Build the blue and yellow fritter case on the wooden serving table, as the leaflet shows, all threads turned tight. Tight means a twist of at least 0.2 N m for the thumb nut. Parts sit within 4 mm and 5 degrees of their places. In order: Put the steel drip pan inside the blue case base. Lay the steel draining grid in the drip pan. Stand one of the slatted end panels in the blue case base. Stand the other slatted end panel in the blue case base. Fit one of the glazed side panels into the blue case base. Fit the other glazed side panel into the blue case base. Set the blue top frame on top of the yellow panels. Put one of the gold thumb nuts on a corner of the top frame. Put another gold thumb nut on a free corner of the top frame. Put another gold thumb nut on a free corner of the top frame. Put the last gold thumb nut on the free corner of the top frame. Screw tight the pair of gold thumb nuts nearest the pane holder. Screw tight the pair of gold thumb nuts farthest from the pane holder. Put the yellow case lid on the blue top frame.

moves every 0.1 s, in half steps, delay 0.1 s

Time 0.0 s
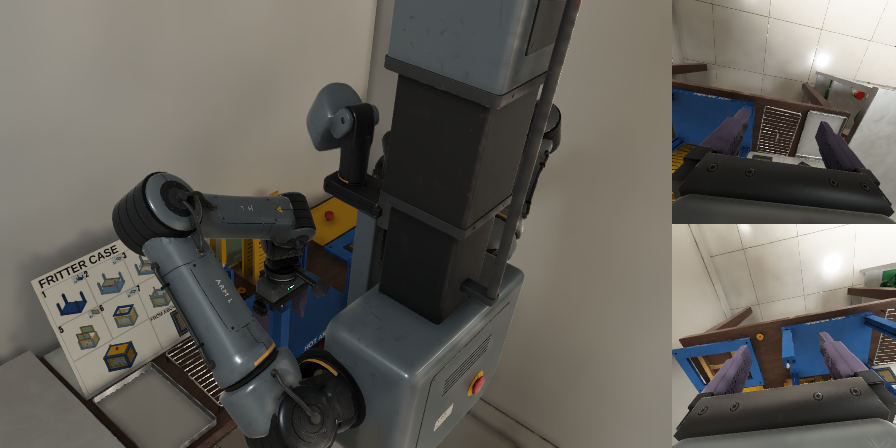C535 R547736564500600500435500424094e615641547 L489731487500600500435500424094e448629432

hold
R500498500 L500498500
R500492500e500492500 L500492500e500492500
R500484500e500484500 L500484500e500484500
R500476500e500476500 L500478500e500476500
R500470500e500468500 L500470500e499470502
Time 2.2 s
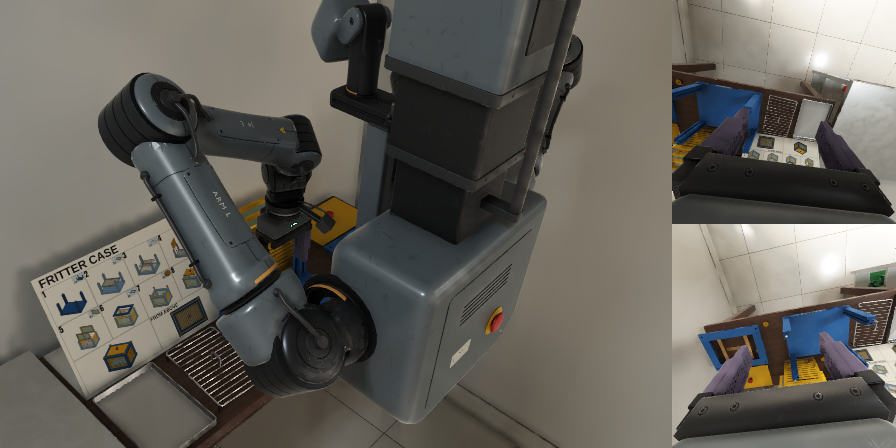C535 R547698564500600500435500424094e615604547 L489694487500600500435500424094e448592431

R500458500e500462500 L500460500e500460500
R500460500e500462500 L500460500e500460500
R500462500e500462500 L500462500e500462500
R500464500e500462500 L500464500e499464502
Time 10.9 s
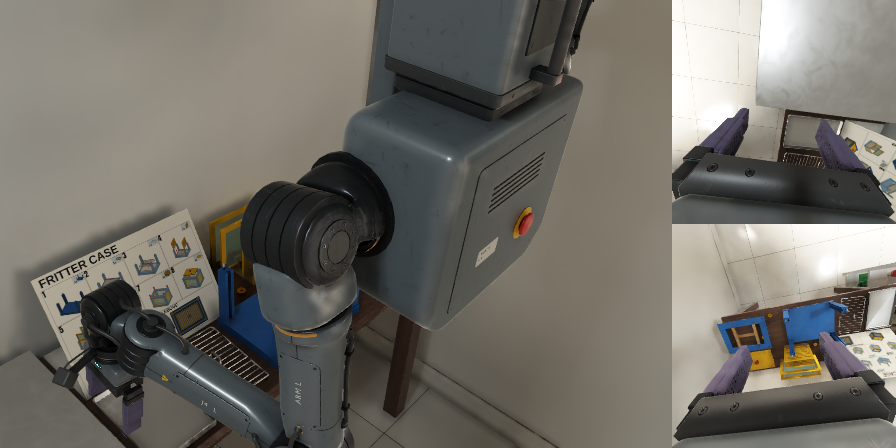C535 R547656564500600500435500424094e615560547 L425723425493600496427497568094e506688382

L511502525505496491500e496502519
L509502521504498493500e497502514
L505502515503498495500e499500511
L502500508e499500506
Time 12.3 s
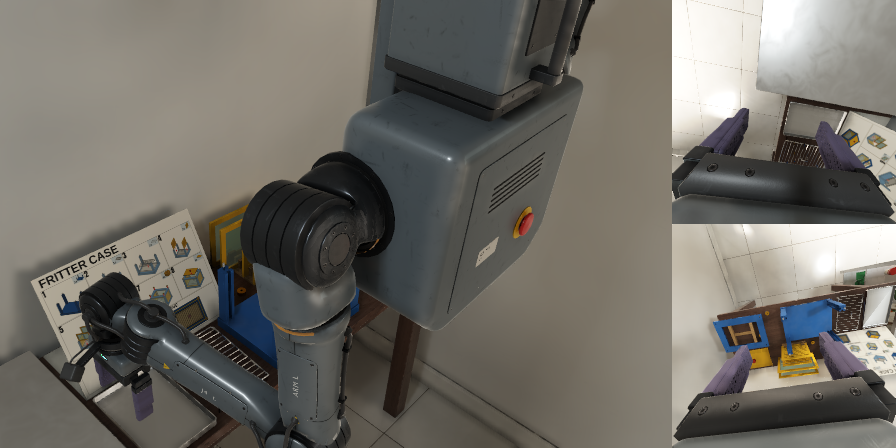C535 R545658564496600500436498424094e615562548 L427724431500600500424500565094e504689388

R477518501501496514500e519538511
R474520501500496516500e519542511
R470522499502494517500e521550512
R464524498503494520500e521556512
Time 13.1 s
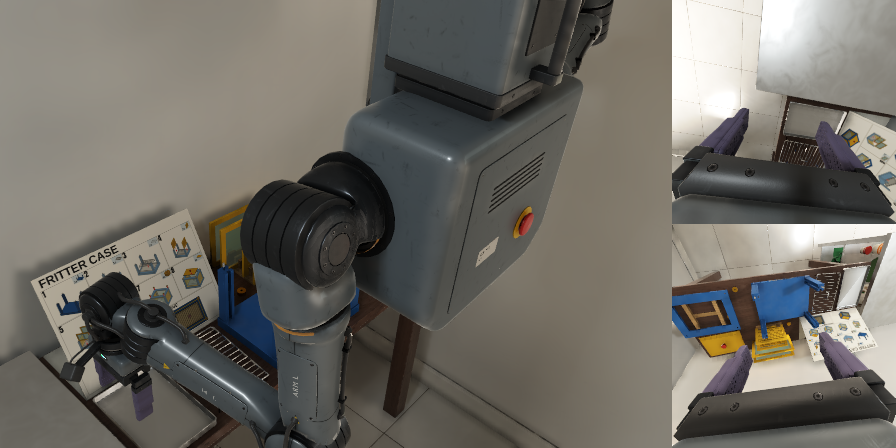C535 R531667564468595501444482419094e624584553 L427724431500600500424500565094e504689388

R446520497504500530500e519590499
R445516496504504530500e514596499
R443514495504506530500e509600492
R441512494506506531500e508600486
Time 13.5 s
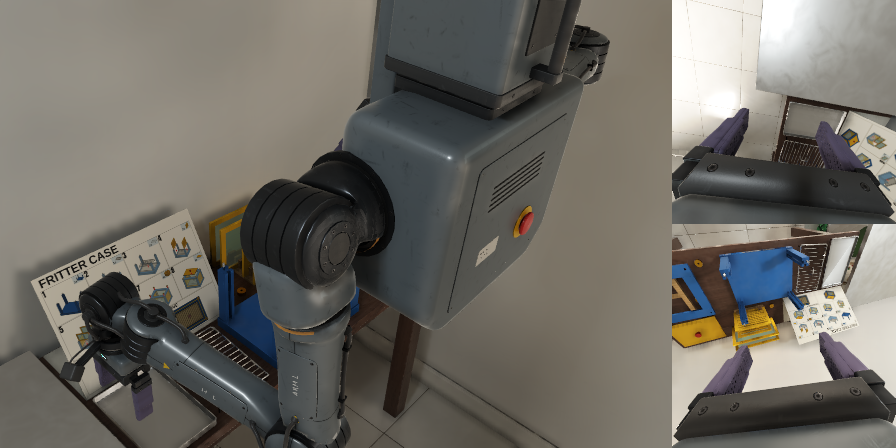C535 R519672563448585505448472419094e628603553 L427724431500600500424500565094e504688388

R445508496507510529500e502604480
R446504497505514528500e496606475
R446502497503516527500e492604470
R450500499503518527500e487604463
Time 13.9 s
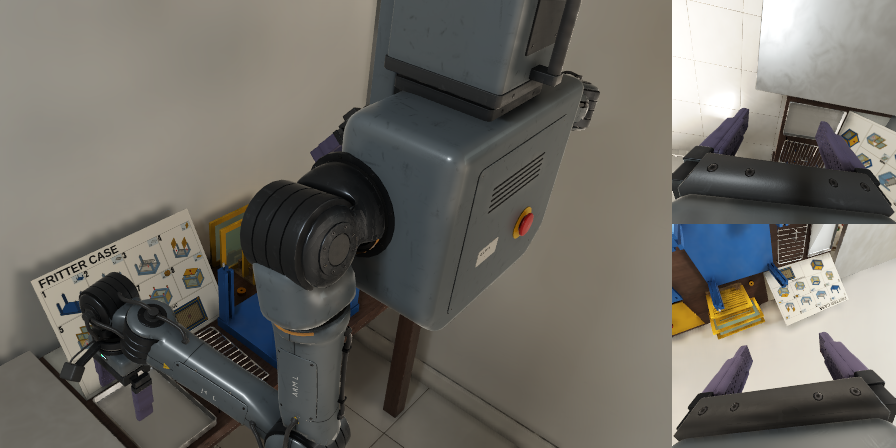C535 R506673562431571513448464422094e629626548 L427724431500600500424500565094e504689388

R454498504502520524500e481602457
R461498508502524522500e478598450
R468498516498532520500e473594446
R480504523495538518500e470590439
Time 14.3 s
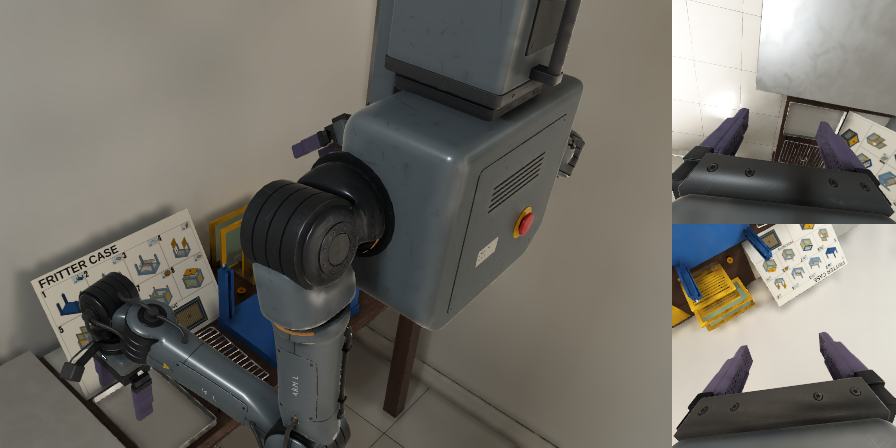C535 R497673564423558526443455432094e624649539 L427724431500600500424500565094e504689388

R490508534492542514500e466584435
R504518541488548509500e462578433
R518530545485552505500e459570431
R534542542481554501500e458564428
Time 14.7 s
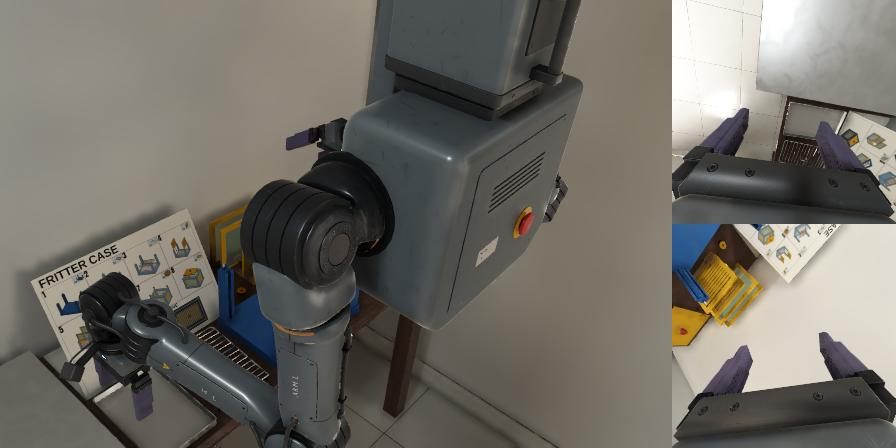C535 R496676572431554548428445458094e617667525 L427724431500600500424500565094e504689388

R546552536477554496500e456554427
R556562527473554491500e455546429
R559570513470550488500e456538431
R563576499468546484500e458532437
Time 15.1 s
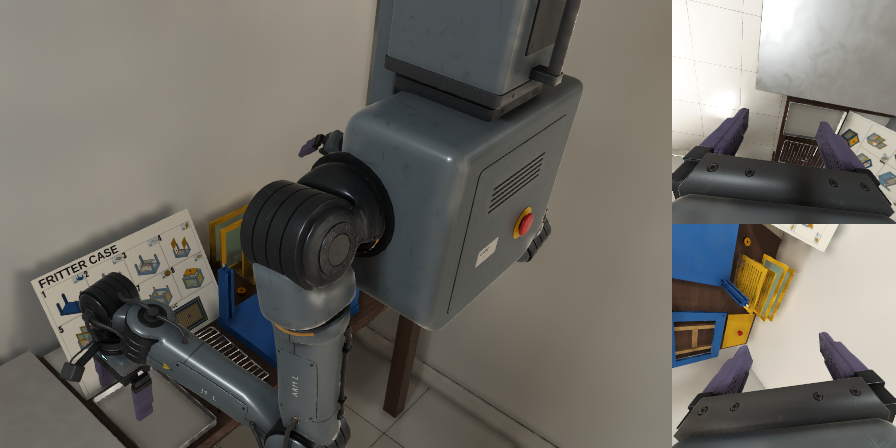C535 R507689578456567560417444501094e607680509 L427724431500600500424500565094e504689388

R561578482464540482500e459524442
R557576468462534481500e459518447
R552570458462530483500e463514451
R544566447461526484500e464512454
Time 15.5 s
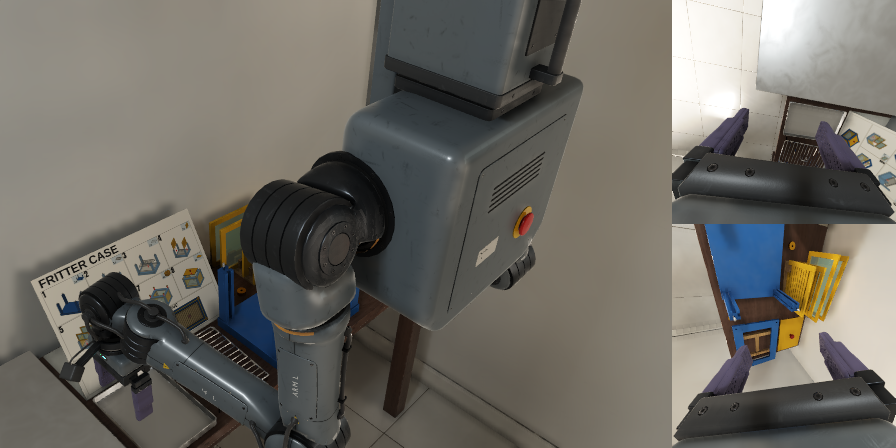C535 R519706573482587547417461539094e596686494 L427724431500600500424500565094e504689388

R535558439461520487500e465508460
R526550439463516488500e470506464
R520540440466512490500e472504468
R515532444470508492500e475502472
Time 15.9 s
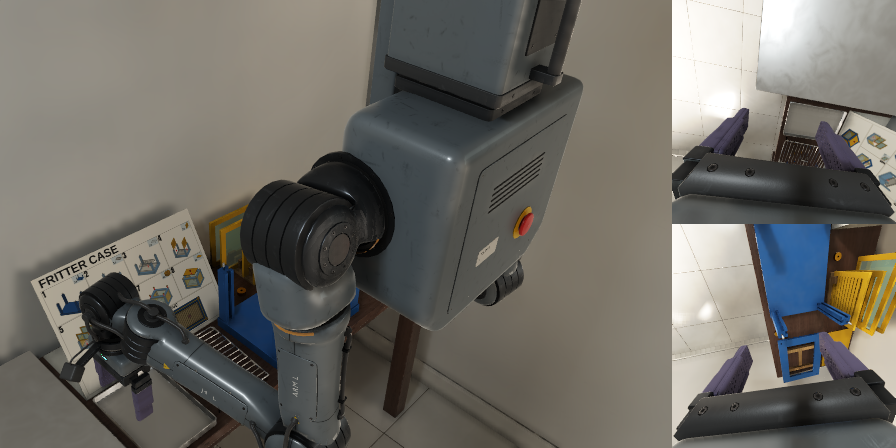C535 R527718560496598521421484560094e588688484 L427724431500600500424500565094e504689388

R510526450475506495500e479502476
R504518461479506497500e484500484
R502512471485504498500e488500489
R503506483492502498500e492500493
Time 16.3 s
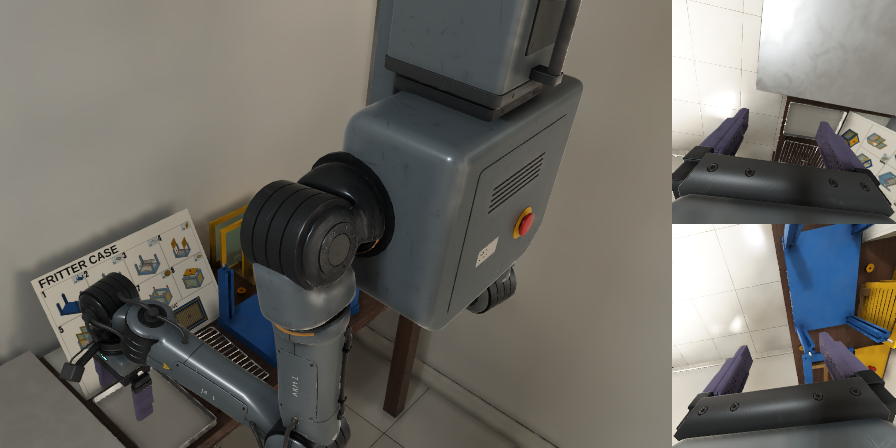C535 R528723549499600502424498565094e584689479 L427724431500600500424500565094e504689388

Re497500498
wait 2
R500500500
hold
B502498501
B506492503
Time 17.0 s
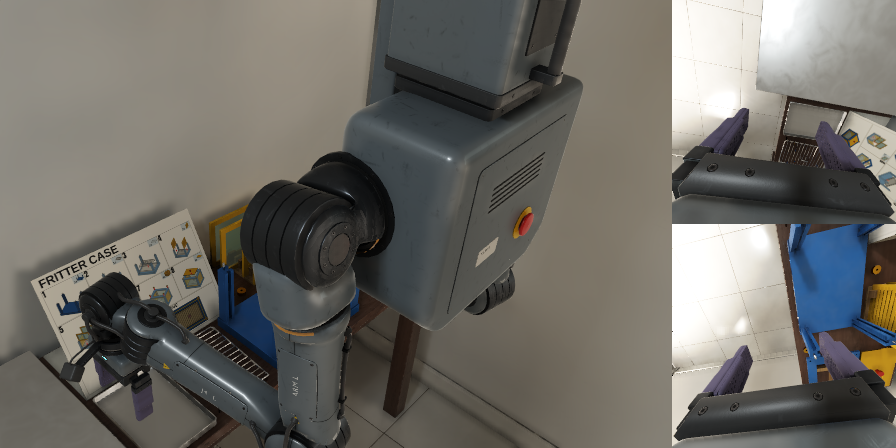C535 R529724548500600500424500565094e583689478 L427724431500600500424500565094e504689388

B512484507
B518477510
B523471513
B528465515
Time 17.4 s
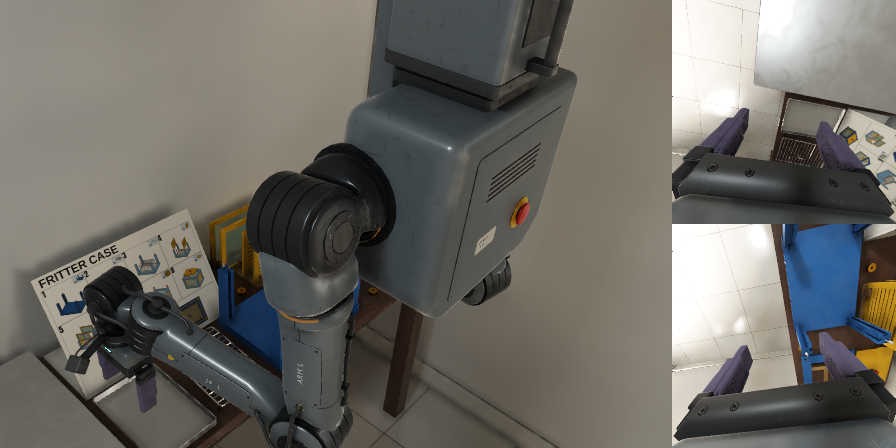C535 R527724555500600500423500564094e582689486 L428724436500600500423500564094e506689395

B532459517
B535455519
B538452521
B541450522
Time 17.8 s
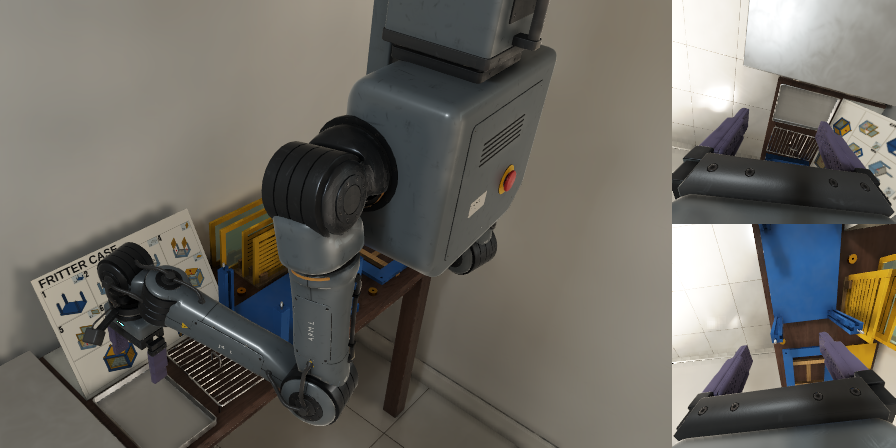C535 R521724577500600501420500560094e580689511 L428724452500600500420500560094e508689415

B542448523
B542448523
B541449522
B540450522
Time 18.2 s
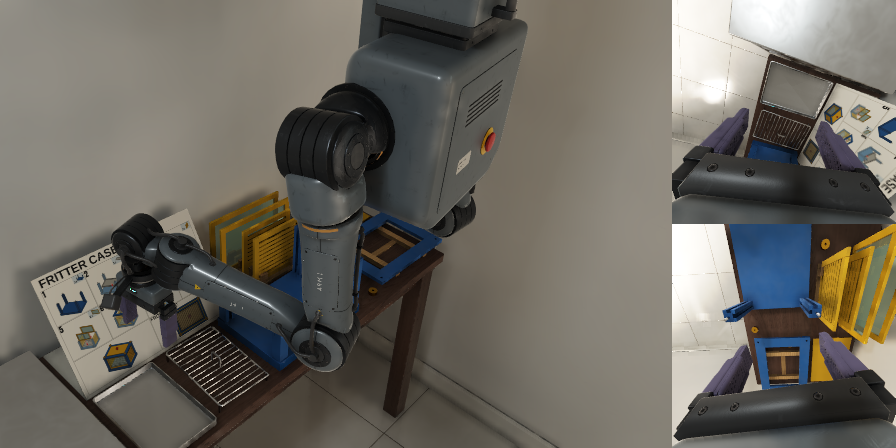C535 R512724604500600501416500554094e575689542 L428724474500600500416500554094e510689442

B538452521
B536455519
B532460517
B528466515
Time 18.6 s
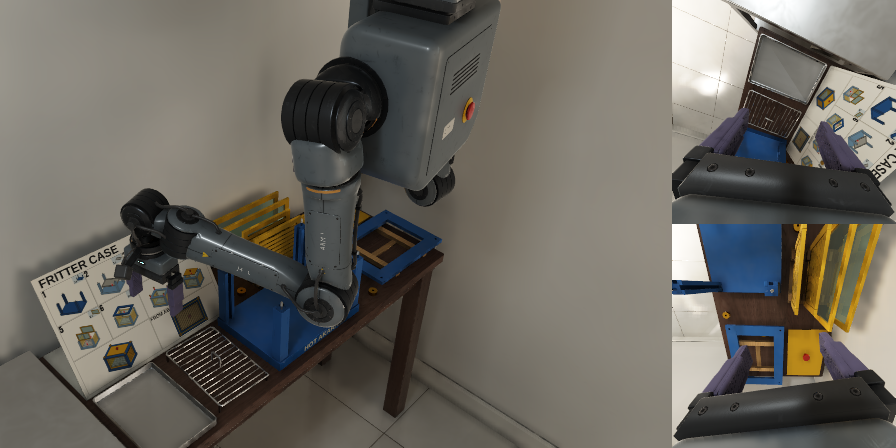C535 R501724629500600501413500548094e568689572 L426724494500600500413500549094e510689468

B523471513
B517477510
B512484507
B507492504
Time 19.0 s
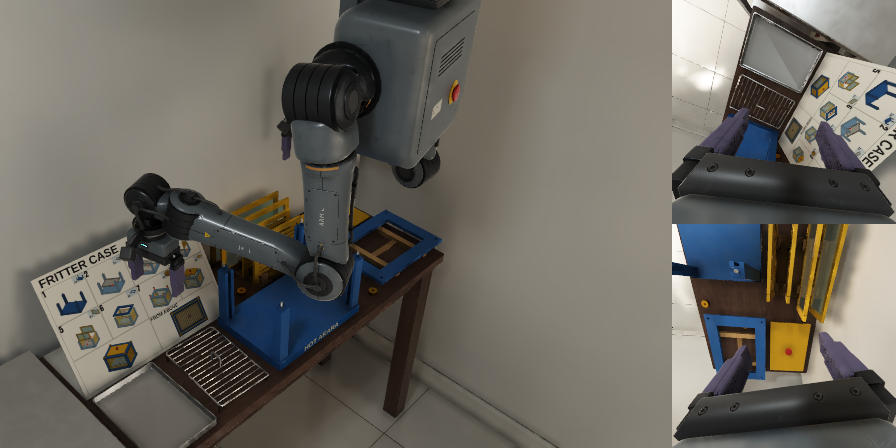C535 R493724645500600501411500545094e563689590 L424724506500600500411500545094e509689483

hold
hold
hold
hold
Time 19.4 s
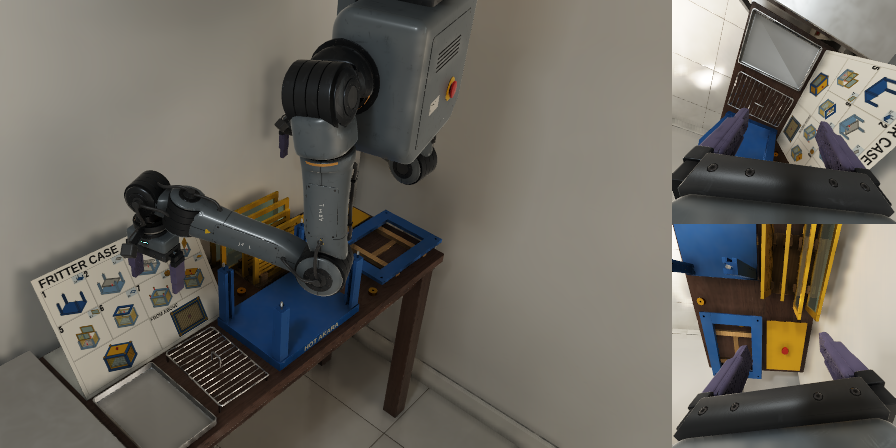C535 R492724646500600500410500544094e562689592 L423724507500600500410500544094e509689485

hold
hold
R500500500500500500460 L511526491500516500482
R500500500500500500460 L522554480500534500461
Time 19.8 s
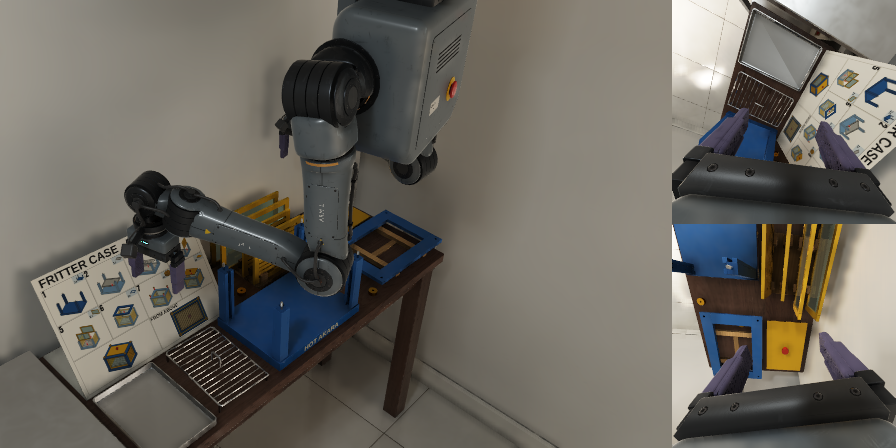C535 R492724647500600500410500544094e562689592 L423724507500600500411500546094e509689485

R501500499500500500460 L528568477500554500500
R500500500 L524572478500572500460
L521576481500580500500
R500500500500500500460 L520580483500582500460
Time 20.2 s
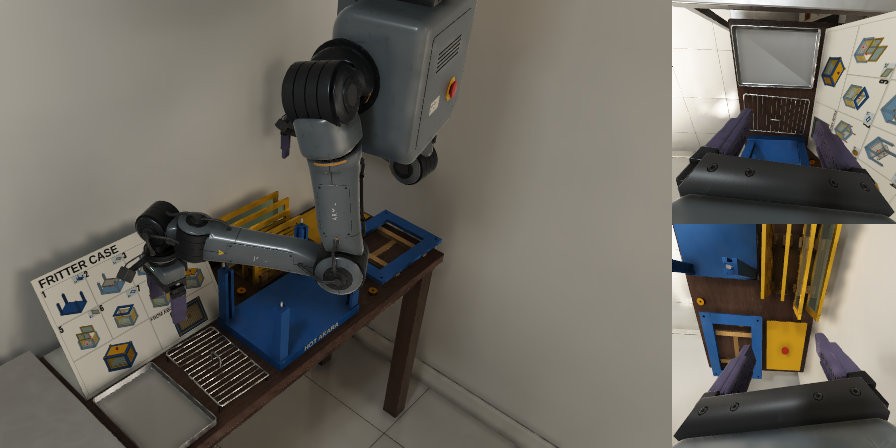C535 R492724647500600500410500544077e562689592 L429740502500600500441500581080e517688486

R500500500500500500472 L517580486500582500460
L513580487501582501466
L510582490501582501500
L508582491500582500500
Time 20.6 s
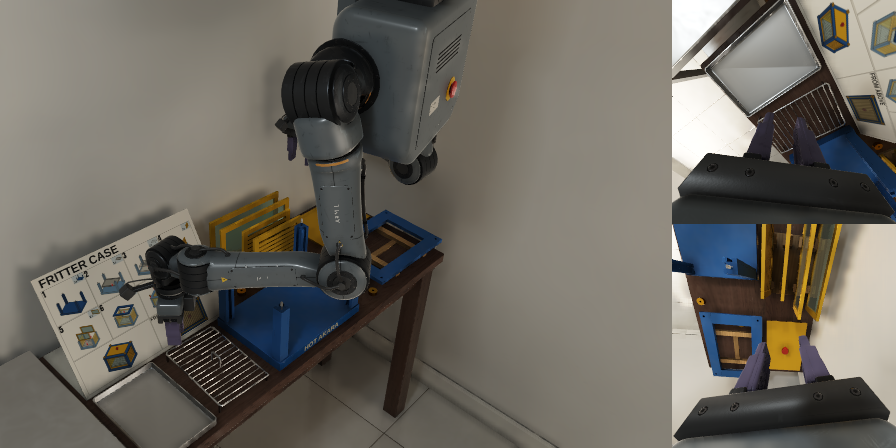C535 R492724647500600500410500544042e562689592 L432758499500600500501500600024e518687482

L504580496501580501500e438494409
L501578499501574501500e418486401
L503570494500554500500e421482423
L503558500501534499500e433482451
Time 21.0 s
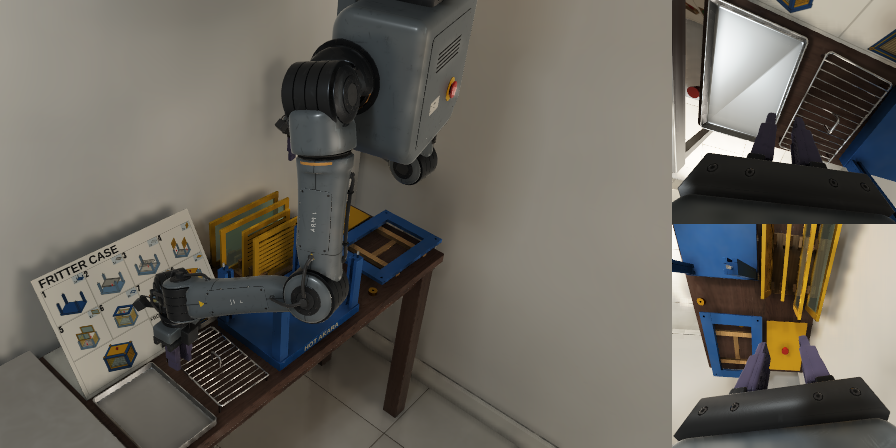C535 R492724646500600500410500544042e562689592 L434776498500600499557501582024e506686463

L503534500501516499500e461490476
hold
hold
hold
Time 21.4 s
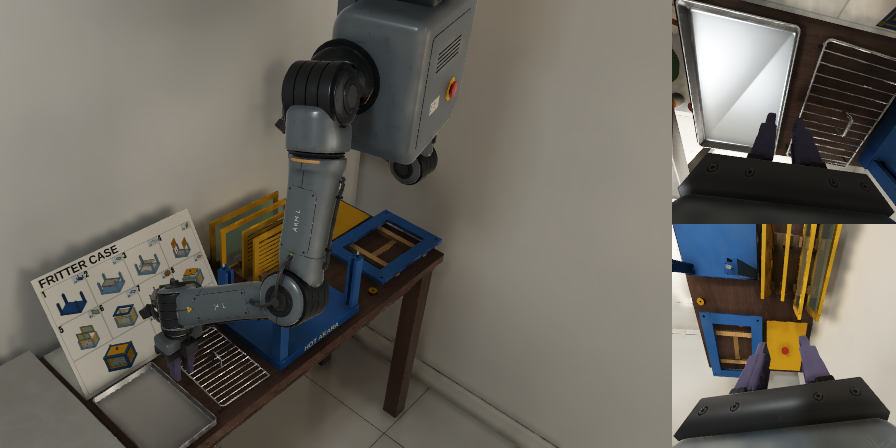C535 R492724647500600500410500544042e562689592 L434783498501600500565500576024e496683457

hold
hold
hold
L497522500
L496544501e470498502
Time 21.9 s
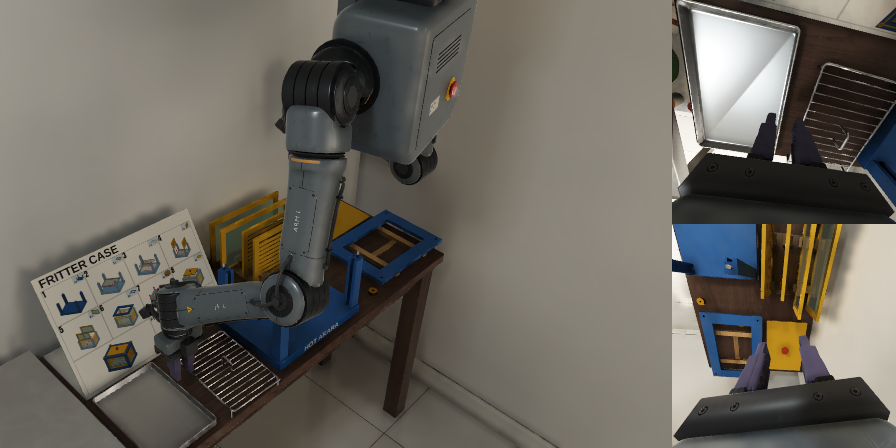C535 R492724647500600500410500544042e562689592 L434783498500600500565500576024e496683457

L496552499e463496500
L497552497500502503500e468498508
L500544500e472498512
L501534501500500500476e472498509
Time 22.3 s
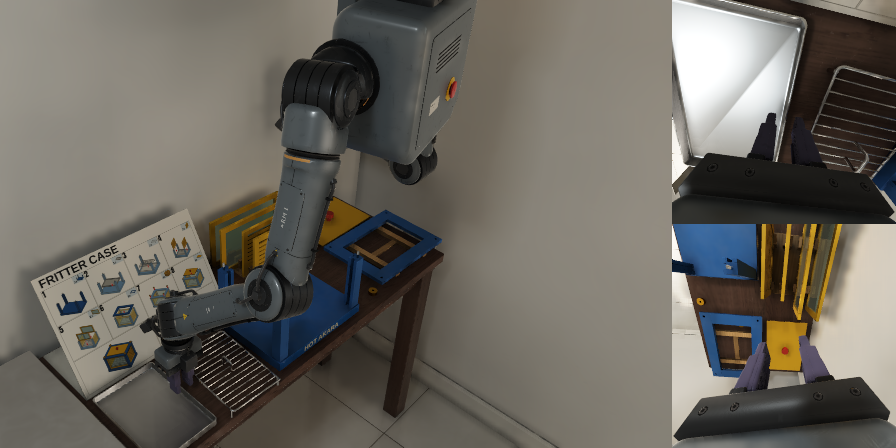C535 R492724647500600501410500544042e562689592 L434795498500600500566500575024e489683458

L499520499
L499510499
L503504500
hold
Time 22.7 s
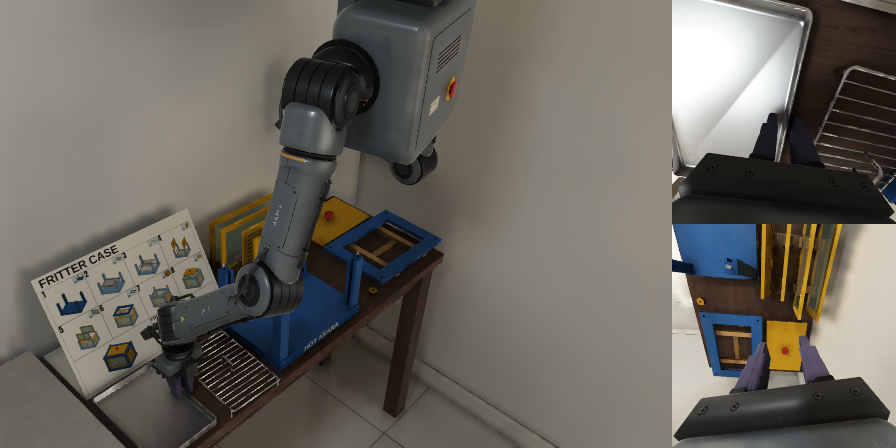C535 R492724647500600501410500544042e562689592 L433799498500600500565500576014e485683460

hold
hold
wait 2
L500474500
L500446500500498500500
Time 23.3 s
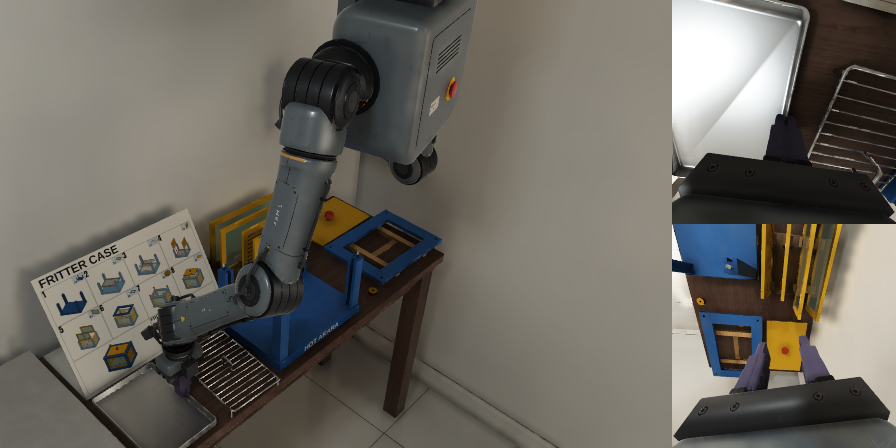C535 R492724647500600500410500544042e562689592 L434798498500600500566500576002e485683460

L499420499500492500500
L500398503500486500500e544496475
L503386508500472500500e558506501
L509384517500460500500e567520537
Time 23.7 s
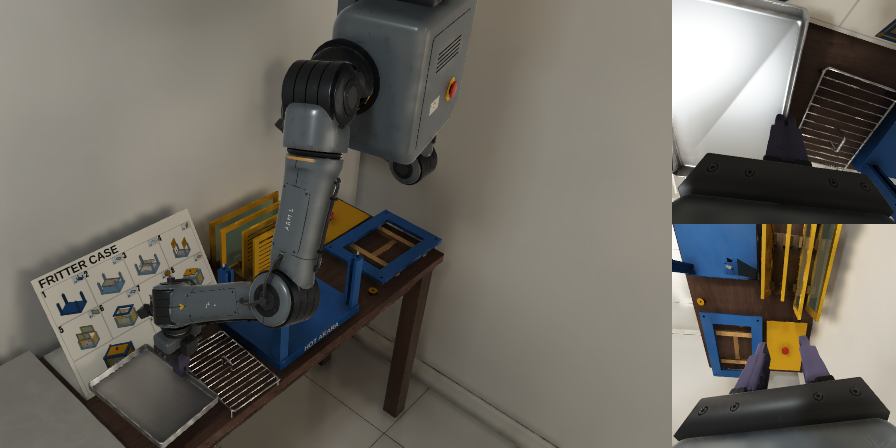C535 R492724646500600500410500544042e562689592 L434778499500600501558499581002e492682453

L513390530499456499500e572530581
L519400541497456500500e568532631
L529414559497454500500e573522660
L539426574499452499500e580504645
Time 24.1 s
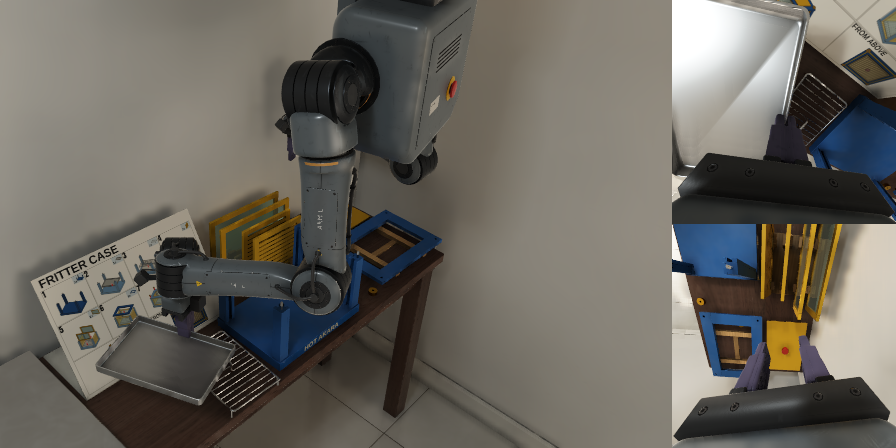C535 R492724647500600500410500544042e562688592 L437755506499600500528500596002e508687470

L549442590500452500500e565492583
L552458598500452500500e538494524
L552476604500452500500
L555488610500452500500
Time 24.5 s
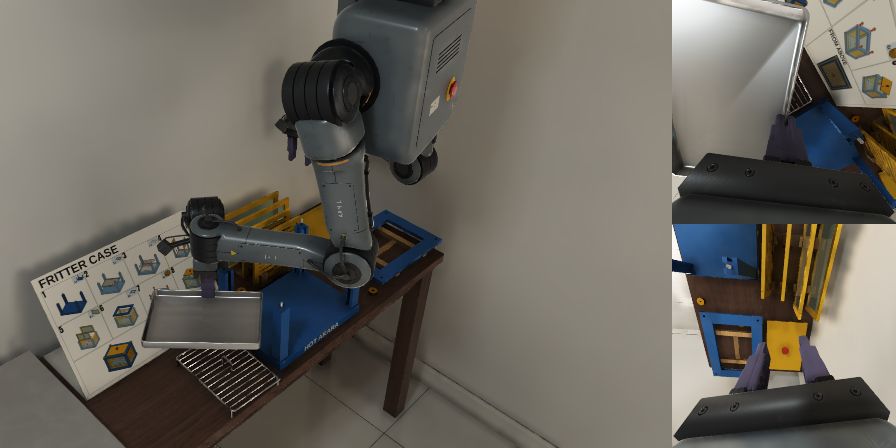C535 R492724646500600500410500544042e562689592 L448744526499600500490500599002e522687490

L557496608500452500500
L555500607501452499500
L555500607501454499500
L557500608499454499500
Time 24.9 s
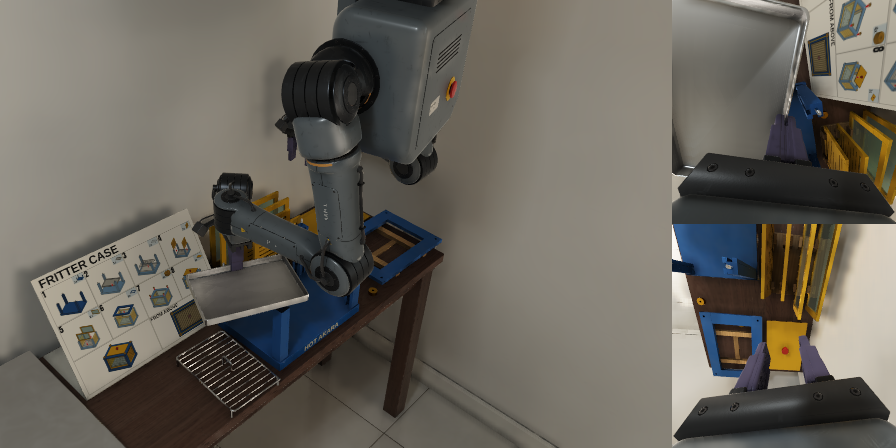C535 R492724647500600501410500544042e562689592 L461743549499600501453499588002e517688484

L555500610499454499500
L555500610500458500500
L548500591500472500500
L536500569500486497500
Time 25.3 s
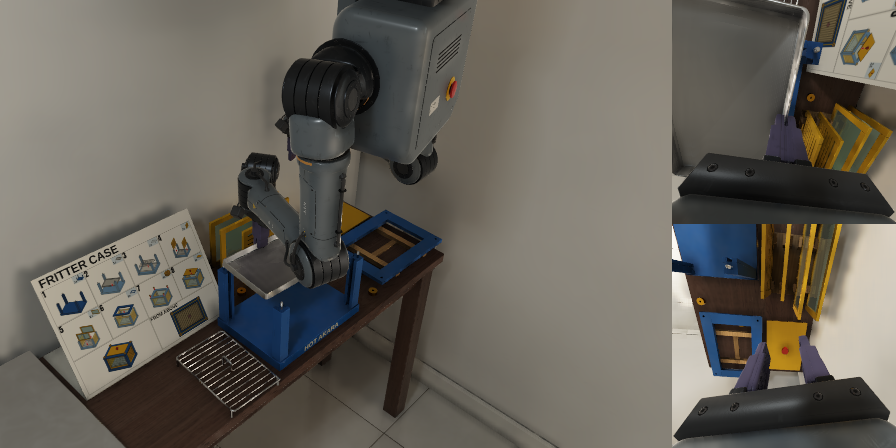C535 R492724647500600501410500544042e562689592 L473743573499600500427499568002e506689490

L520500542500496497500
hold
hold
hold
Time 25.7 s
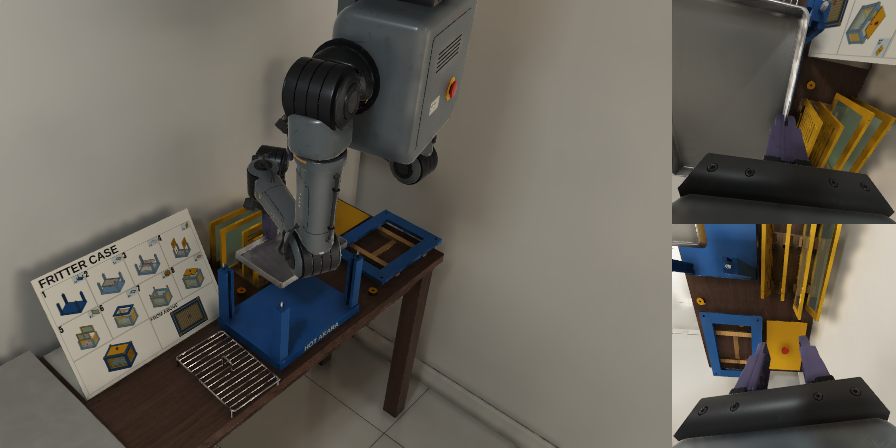C535 R492724647500600501410500544042e562689592 L476743580499600500424499566002e503688496

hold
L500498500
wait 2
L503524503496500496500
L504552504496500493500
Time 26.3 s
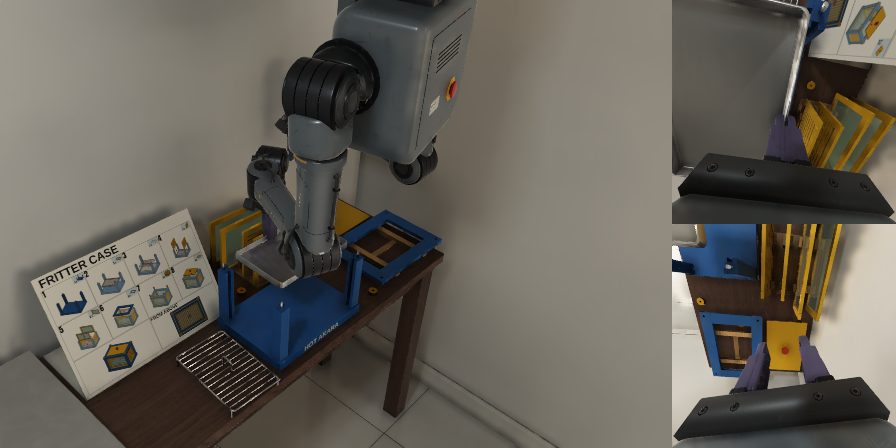C535 R492724647500600500410500544042e562689592 L477744580500600500425500566002e503688496

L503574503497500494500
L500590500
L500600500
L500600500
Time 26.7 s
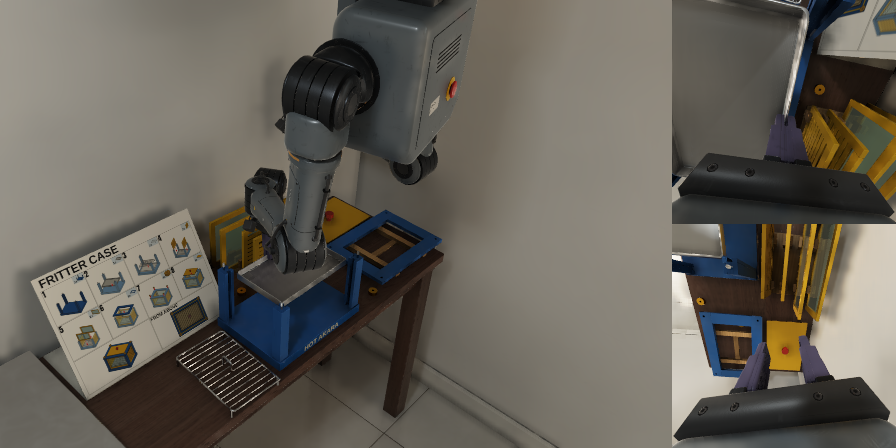C535 R492724646500600501410500544042e562689592 L477762581502600498424503565002e496688497

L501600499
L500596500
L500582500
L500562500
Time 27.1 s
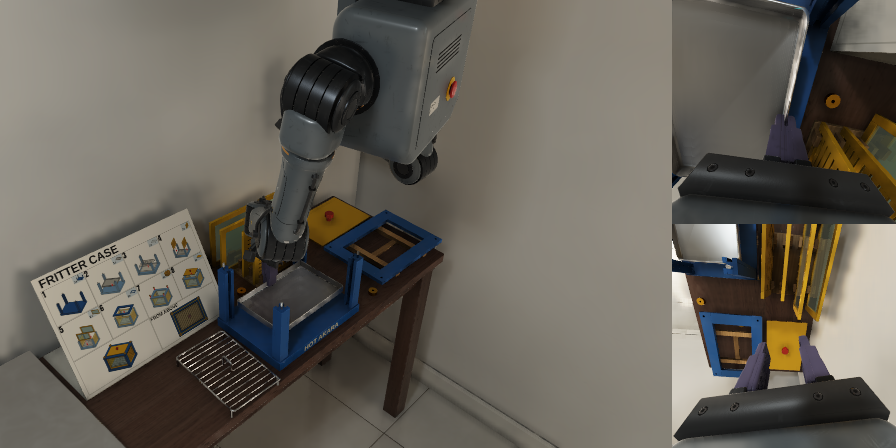C535 R492724647500600501410500544042e562689592 L477784580502600498424503565002e488686503

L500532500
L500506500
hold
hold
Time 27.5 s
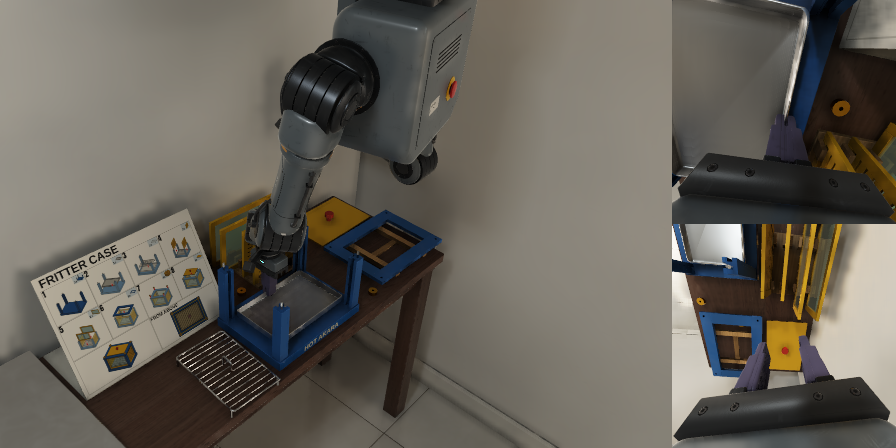C535 R492724647500600501410500544042e562689592 L477790580502600498425503566002e487684508

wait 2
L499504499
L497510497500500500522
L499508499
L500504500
